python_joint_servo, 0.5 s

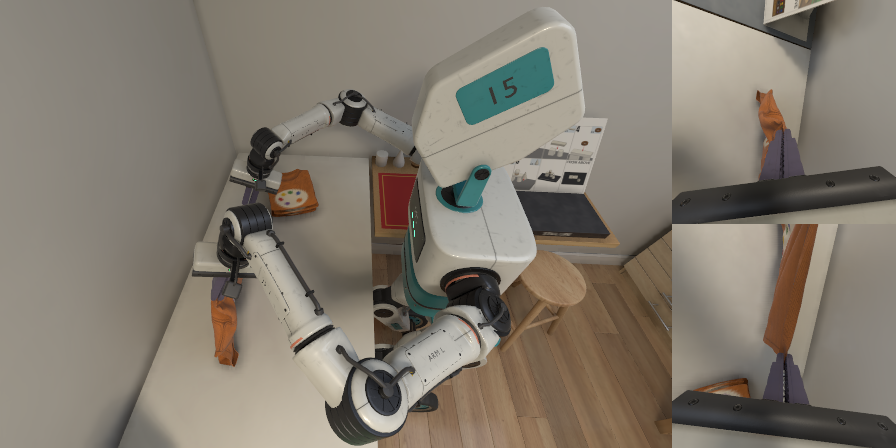R joints 108 23 -98 77 -91 78 -40, 623 -106 982, 38 4 -92, 92 8 39, 3. L joints 119 40 -97 90 91 -87 -23, 579 215 1068, 43 4 -90, 86 29 42, 2. Torso joints 288. Base. Camera 309 506 1675, 4 -64 -77, -100 -8 1
right.servo_j([1.881, 0.404, -1.704, 1.346, -1.588, 1.361, -0.701])
right.gripper.move(0.003)
left.servo_j([2.077, 0.690, -1.686, 1.572, 1.593, -1.520, -0.397])
left.gripper.move(0.002)
torso.move(0.288)
base.move(0.000, 0.000, 0.000)

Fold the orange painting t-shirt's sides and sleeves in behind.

right.servo_j([1.983, 0.419, -1.666, 1.371, -1.652, 1.354, -0.681])
right.gripper.move(0.000)
left.servo_j([2.166, 0.663, -1.634, 1.509, 1.510, -1.520, -0.510])
left.gripper.move(0.000)
